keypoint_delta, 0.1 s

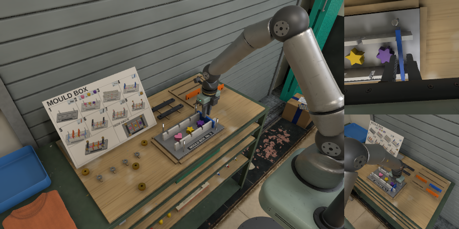R 163 718 862, -1 100 0, 76 1 65, 18. Camera 807, 0 64 77, 100 0 0

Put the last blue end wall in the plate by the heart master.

R506492532492499499507500499
